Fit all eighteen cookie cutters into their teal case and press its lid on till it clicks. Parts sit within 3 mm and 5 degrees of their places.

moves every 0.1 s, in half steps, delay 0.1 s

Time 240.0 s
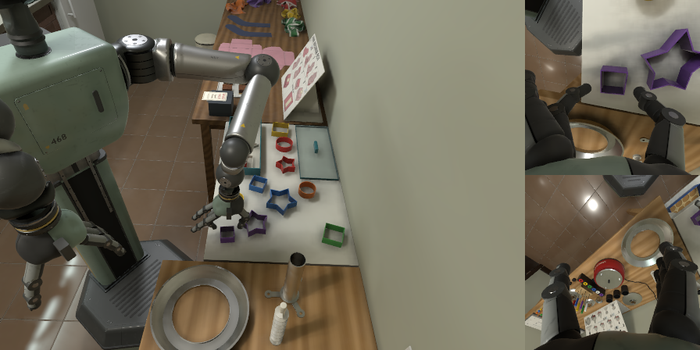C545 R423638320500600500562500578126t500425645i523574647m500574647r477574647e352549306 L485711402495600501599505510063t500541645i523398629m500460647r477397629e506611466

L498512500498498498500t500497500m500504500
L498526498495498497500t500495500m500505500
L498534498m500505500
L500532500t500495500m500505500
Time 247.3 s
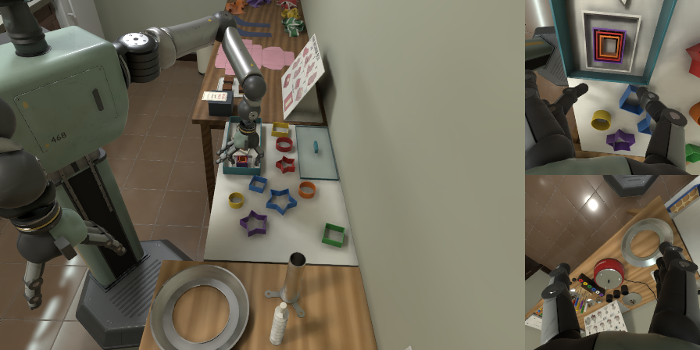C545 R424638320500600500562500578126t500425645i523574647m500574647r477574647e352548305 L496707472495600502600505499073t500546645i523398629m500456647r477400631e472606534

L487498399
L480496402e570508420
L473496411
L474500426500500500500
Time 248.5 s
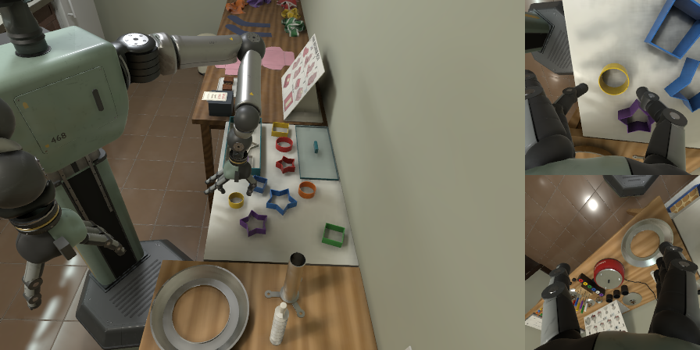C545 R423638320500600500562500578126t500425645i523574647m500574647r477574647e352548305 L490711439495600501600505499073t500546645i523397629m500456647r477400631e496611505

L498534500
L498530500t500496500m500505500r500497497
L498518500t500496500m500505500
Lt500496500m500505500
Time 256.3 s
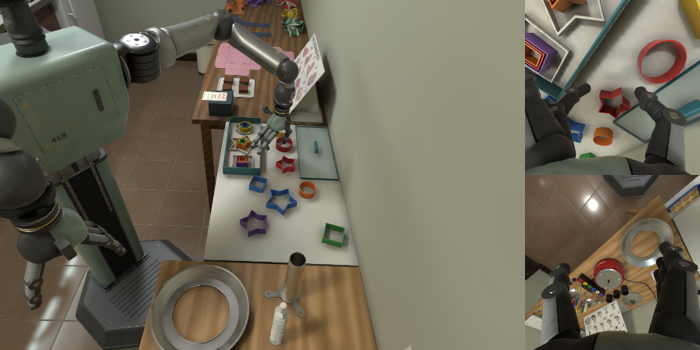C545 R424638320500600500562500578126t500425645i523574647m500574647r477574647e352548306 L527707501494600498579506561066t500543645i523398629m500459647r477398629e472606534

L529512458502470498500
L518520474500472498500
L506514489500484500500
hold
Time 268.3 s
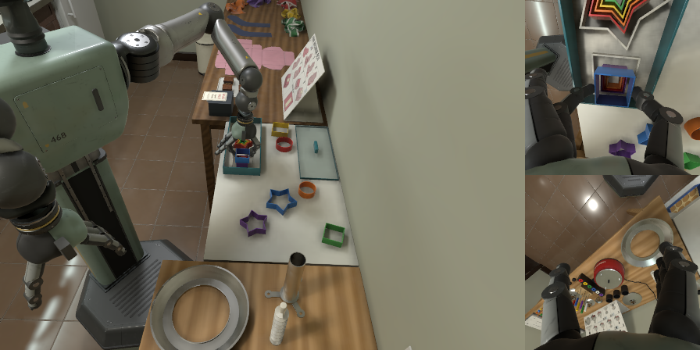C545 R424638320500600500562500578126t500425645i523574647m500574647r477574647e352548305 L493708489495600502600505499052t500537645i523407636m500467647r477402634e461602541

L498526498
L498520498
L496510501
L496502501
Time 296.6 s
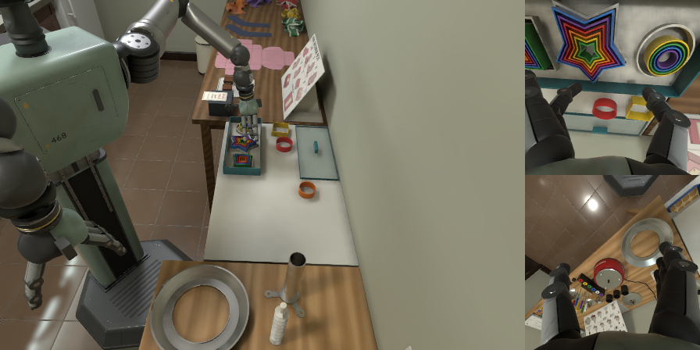C545 R424638320500600500562500578126t500425645i523574647m500574647r477574647e352548306 L504706530518598496505503600091t500555645i523398629m500446647r477398629e429594550

L571498552502504510500e580512483
L573498551502506510500e581512479
L575498551502506510500e585518474
L568498546504504509500
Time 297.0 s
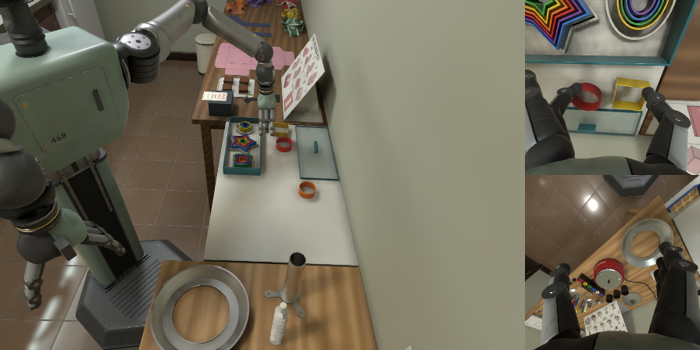C545 R424638320500600500562500578126t500425645i523574647m500574647r477574647e352548306 L520706541510599496509503600091t500555645i523398629m500446647r477398629e446596547

L556500540504504509500
L540510529504504509500
L524520518504504509500
L508514509
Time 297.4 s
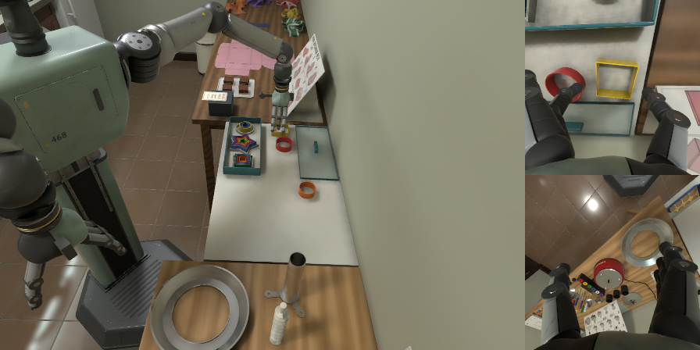C545 R424638320500600500562500578126t500425645i523574647m500574647r477574647e352548305 L531708548501600497512502599091t500555645i523398629m500446647r477398629e463601540

L500504502
L496498501500500500500
hold
hold
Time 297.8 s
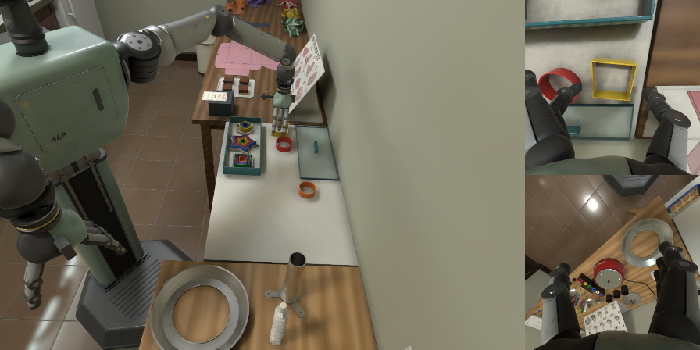C545 R423638320500600500562500578126t500425645i523574647m500574647r477574647e352548305 L532710549499600498513502599091t500555645i523398629m500446647r477398629e467603537

hold
hold
L500510498t500497500m500503500
L500524498t500495500m500504500
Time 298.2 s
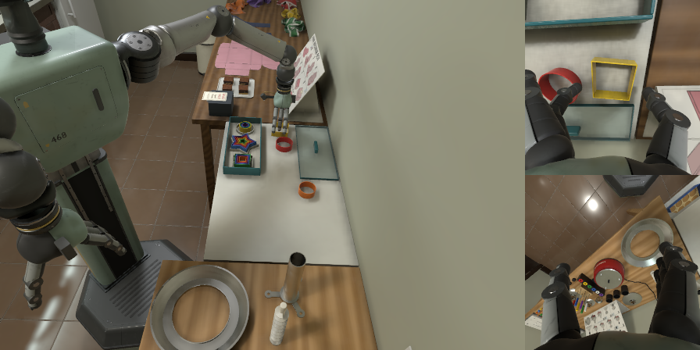C545 R424638320500600500562500578126t500425645i523574647m500574647r477574647e352548305 L532710549500600498513502599091t500555645i523398629m500446647r477398629e468603537

L500532498m500505500
L500532498m500505500
L498518500m500505500
L496504501t500498500m500505500
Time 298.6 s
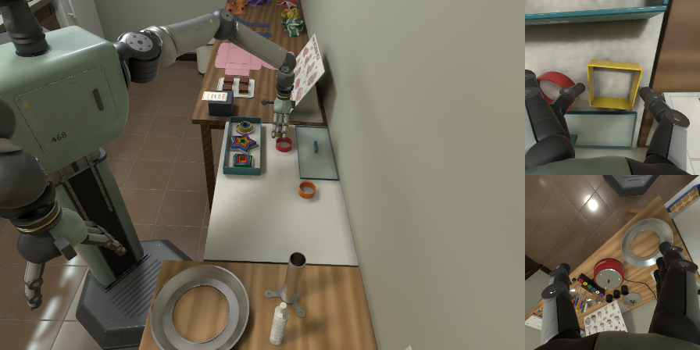C545 R424638320500600500562500578126t500425645i523574647m500574647r477574647e352548305 L532717548499600498513502599082t500551645i523398629m500452647r477398629e470605535

Lt500498500m500505500
L496496499t500497500m500505500
Lt500496500m500505500
Lt500496500m500505500
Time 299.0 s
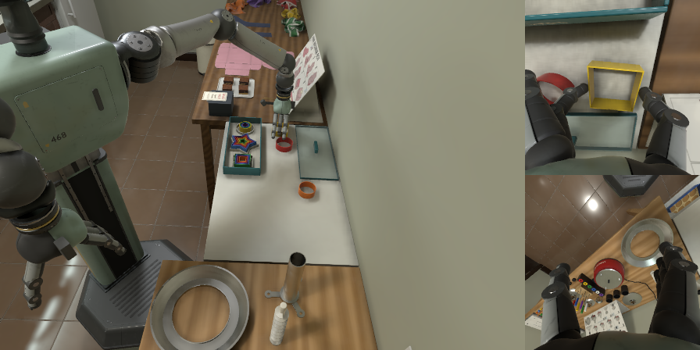C545 R423638320500600500562500578126t500425645i523574647m500574647r477574647e352548305 L532717549500600498513502599074t500549645i523398629m500457647r477398629e470605535

Lm500505500
L498492500t500499500i500501501r500501501
L498468500i500504504r500503503
L498442498t500497500i500505505m500505500r500504504
L495426495500508500500r500505504
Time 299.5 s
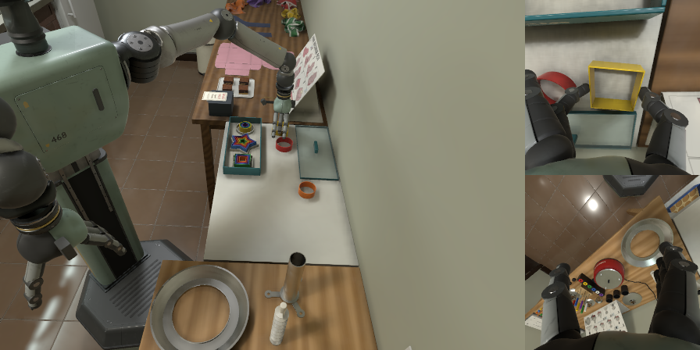C545 R424638320500600500562500578126t500425645i523574647m500574647r477574647e352548305 L532715549500600498513502599071t500548645i523399630m500459647r477398630e469604536

L488426488500518500500i500502502r500505504
L476454468500528500500
L464482448500534500500m500504499r500504503e470492516
L458498441500534500500
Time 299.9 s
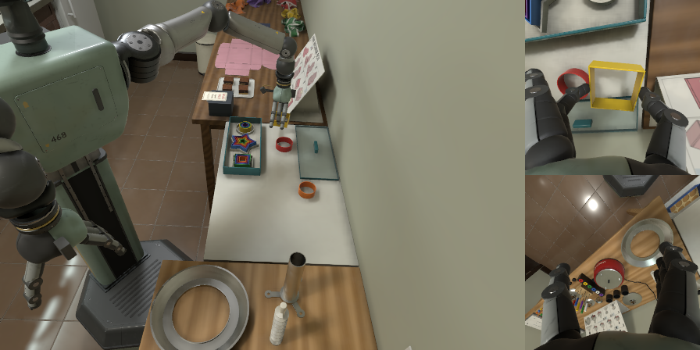C545 R423638320500600500562500578126t500425645i523574647m500574647r477574647e352548305 L530701545499600498525502597071t500548645i523403634m500460647r477404634e463599540

L456500441498534500500
L456498441498536500500
L456496441500536500500
L456498441500536500500
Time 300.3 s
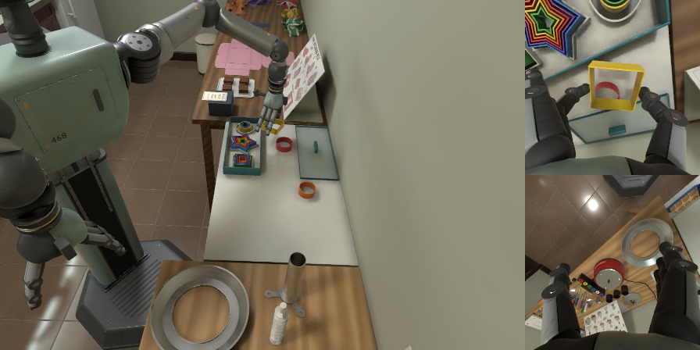C545 R424638320500600500562500578126t500425645i523574647m500574647r477574647e352548306 L521701532499600498550502586071t500548645i523403634m500460646r477407636e457597543

L458498441498534500500
L458498439498534500500e493502503
L456498441500536500500e493502503
L459498443500536500500
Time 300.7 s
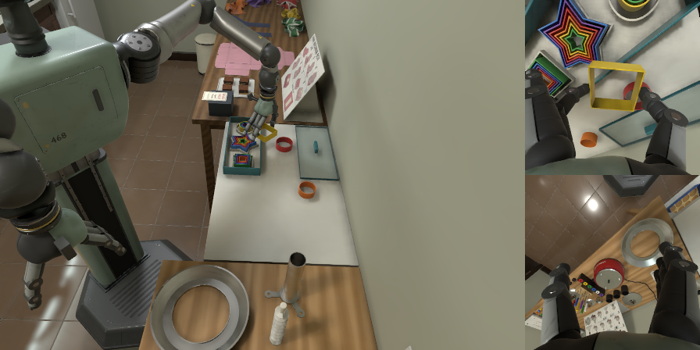C545 R424638320500600500562500578126t500425645i523574647m500574647r477574647e352548306 L512701519498600499572503570071t500548645i523403634m500460646r477407637e453596544

L456498441500536502500
L458496439498536502500
L456498441498536500500
L457498443500534500500
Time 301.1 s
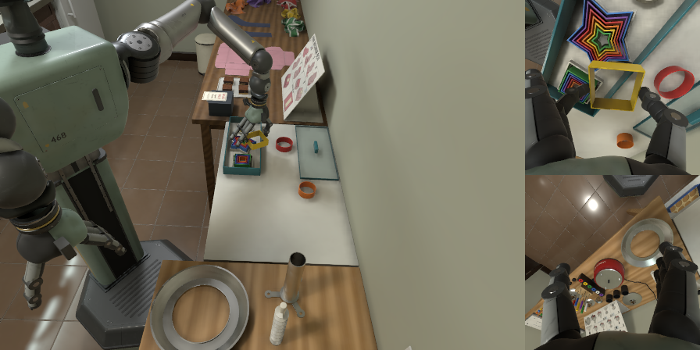C545 R424638320500600500562500578126t500425645i523574647m500574647r477574647e352548306 L504701506497600499588503547071t500548645i523403634m500460646r477407637e454595544

L459496443500534500500e513510495
L462498448498536500500
L468500457498534500500
L476512468500534500500
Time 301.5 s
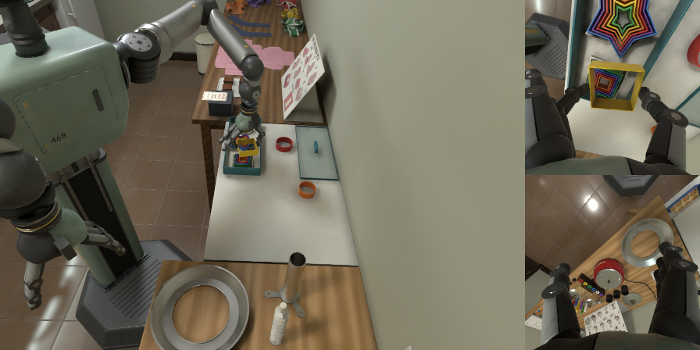C545 R424638320500600500562500578126t500425645i523574647m500574647r477574647e352548306 L495701494497600500598503522071t500548645i523403634m500460646r477407637e456596543

L484522481500534500500
L492518489500520500500
L495506497500506500500
hold
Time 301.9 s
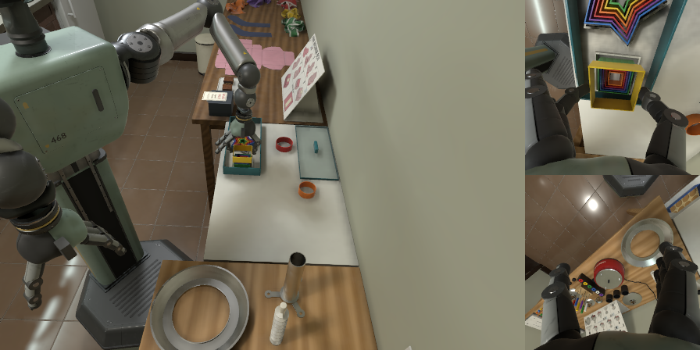C545 R424638320500600500562500578126t500425645i523574647m500574647r477574647e352548306 L492705489496600501600504500071t500548645i523403634m500460646r477407637e460597541

hold
L498500500500500498500
L498506502
L498516502
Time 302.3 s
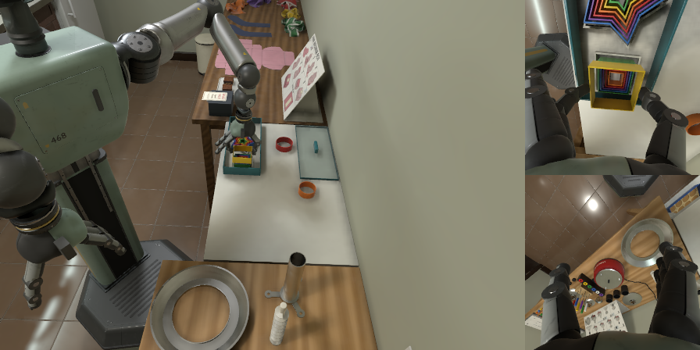C545 R424638320500600500562500578126t500425645i523574647m500574647r477574647e352548306 L492705489497600501600503499071t500548645i523403634m500460646r477407637e460597541

L498522500
L498522500
L498518500
L498516500
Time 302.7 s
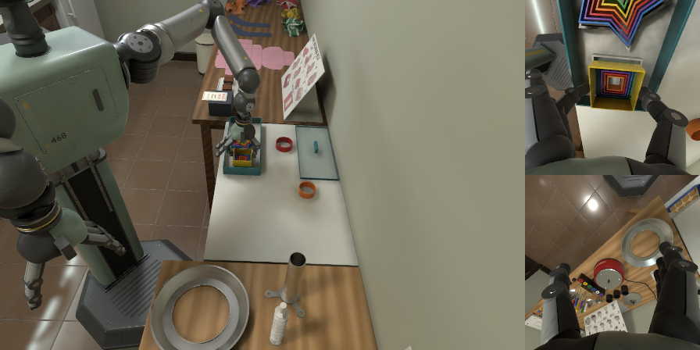C545 R424638320500600500562500578126t500425645i523574647m500574647r477574647e352548306 L492710489497600501600503499071t500548645i523403634m500460646r477407637e461598541

L496516501
L498514498
L498512498
hold
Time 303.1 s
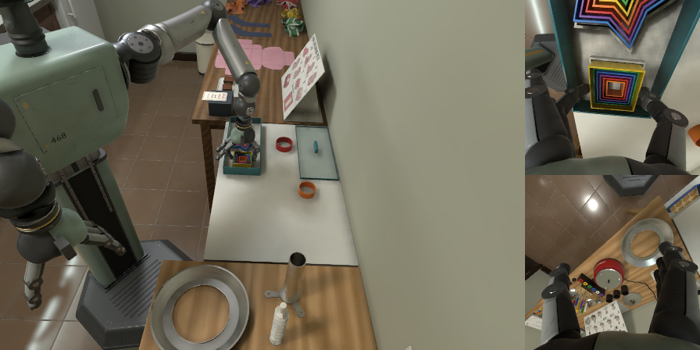C545 R424638320500600500562500578126t500425645i523574647m500574647r477574647e352548306 L492714489497600501600503499071t500548645i523403634m500460646r477407637e464599539

hold
hold
L496500501t500497500m500503500
L498502500502500498500t500499500m500501500
L498502500t500501500m500499500
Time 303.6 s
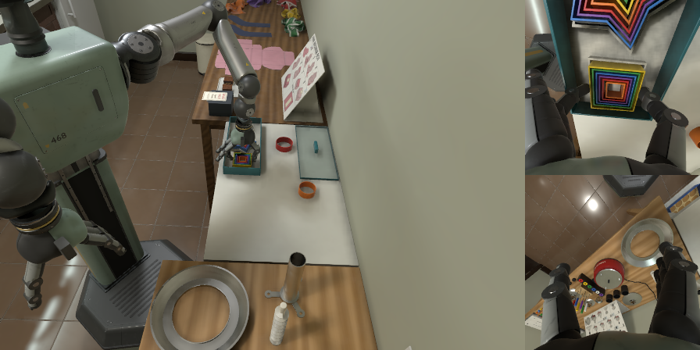C545 R424638320500600500562500578126t500425645i523574647m500574647r477574647e352548306 L492715489497600501600503499071t500548645i523403634m500460646r477407637e464599539

hold
Lt500502500m500499500
Lm500499500
L498496500t500504500m500497500
L500490500t500505500i500498499m500492500r500497498
L500470500t500504500i500497497m500492500r500494495
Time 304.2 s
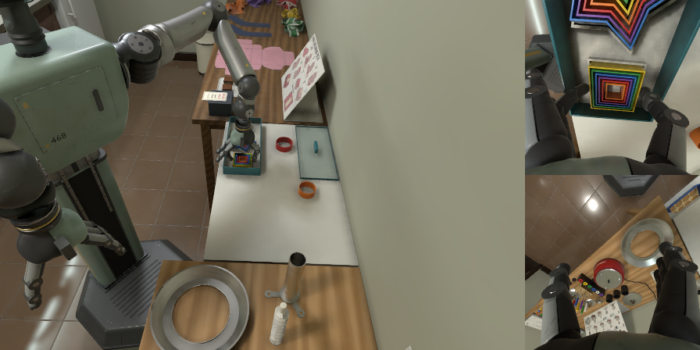C545 R424638320500600500562500578126t500425645i523574647m500574647r477574647e352548306 L492715489498600502600502499075t500550645i523403634m500457646r477407637e464599539

L500450498500502500500t500501500i500496497r500493494
L511458492500508500500t500499500i500496496r500494495
L529476482500514500500i500496496
L557490469500518502500r500497498
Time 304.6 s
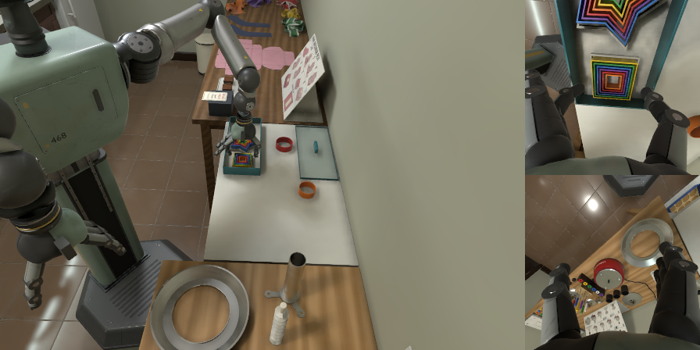C545 R423638320500600500562500578126t500425645i523574647m500574647r477574647e352548306 L493708488498600502600502497085t500553645i523400632m500450646r477400631e462598540

L581496456500518500500
L588498451500516500500i500499499
L590498450500518500500
L586498451500518500500
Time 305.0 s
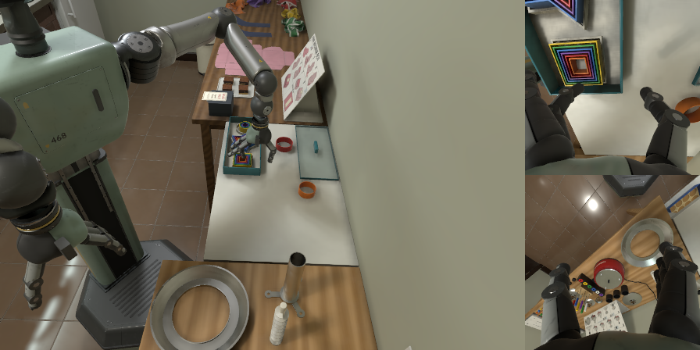C545 R424638320500600500562500578126t500425645i523574647m500574647r477574647e352548306 L510707480497600502599503484085t500552645i523398629m500450646r477397629e474604533

L586498451502516500500
L584496452502516498500e560524432
L586496451500518498500
L589496453500518498500
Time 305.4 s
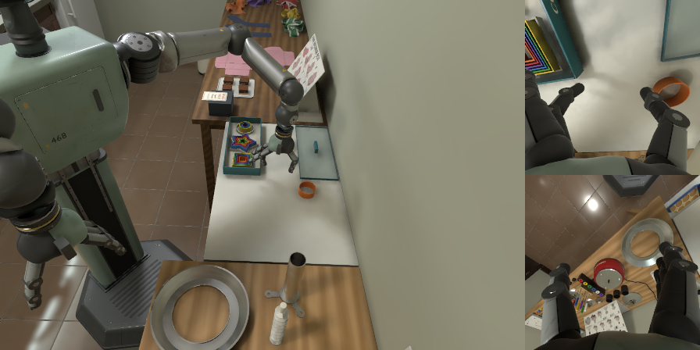C545 R424638320500600500562500578126t500425645i523574647m500574647r477574647e352548306 L529707469496600502596504471085t500552645i523398629m500450646r477397629e487611519

L586500451502518500500e552514411
L577496457502516498500e549498413
L562498464502516498500e537488424
L546510475502516498500e525488436
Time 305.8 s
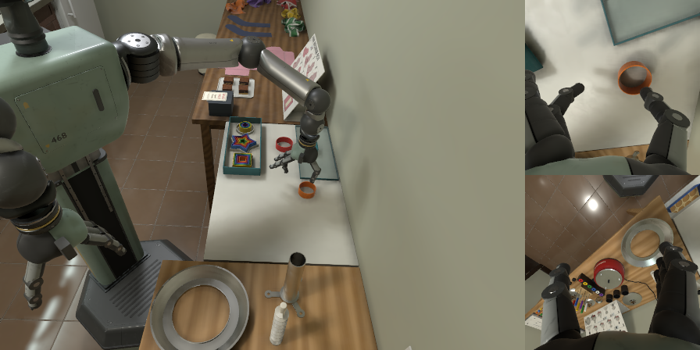C545 R424638320500600500562500578126t500425645i523574647m500574647r477574647e352548306 L548707459496600503591505459085t500552645i523398629m500450646r477397629e498613501

L528518487500516498500e518498454
L511514494500510498500e511504473
Le504504491
L498498500
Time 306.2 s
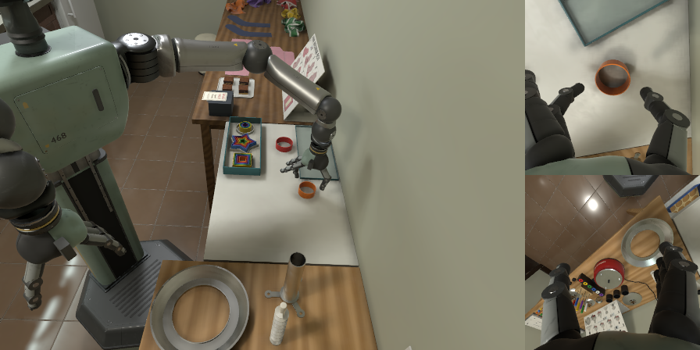C545 R424638320500600500562500578126t500425645i523574647m500574647r477574647e352548306 L555710455496600503586505449085t500552645i523398629m500450646r477397629e502612491

hold
L496500501500500500500t500498500m500502500
L494512499t500495500m500505500
L494526499
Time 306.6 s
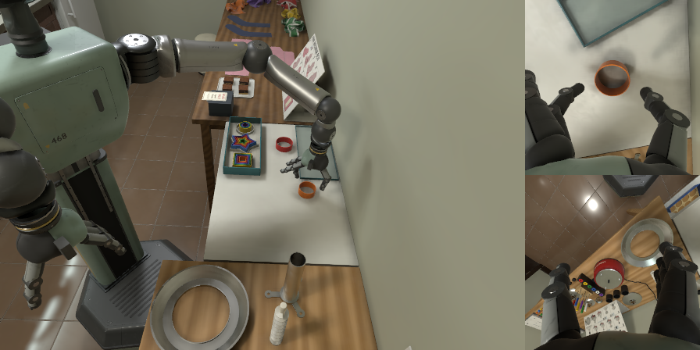C545 R424638320500600500562500578126t500425645i523574647m500574647r477574647e352548306 L555710455497600503586505449084t500552645i523398629m500450646r477397629e502612492

L494532501m500505500
L496532501m500505500
L498518500t500498500m500505500
L496504501t500498500m500505500
